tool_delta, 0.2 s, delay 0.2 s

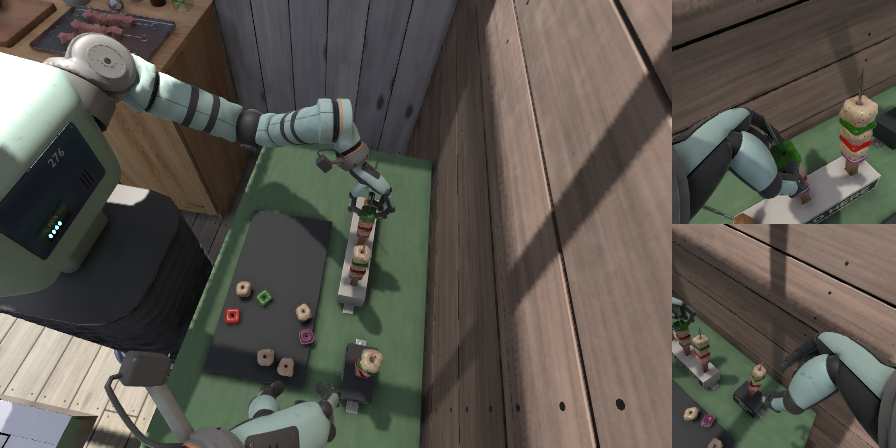R -17 378 22, -1 91 42, 100 0 1, 19, tips 13 17 104, 13 62 105, 5 36 62. L 98 563 348, -8 89 -45, -98 0 18, 14, tips 15 -20 91, 14 -56 91, 5 -38 52. Base. Camera 751, 5 86 51, 100 -6 0

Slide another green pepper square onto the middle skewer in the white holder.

R500500500500500500501t500500500i500500500m500500499 L495500509500500500486t500490495i502510496m500500500 B500500500
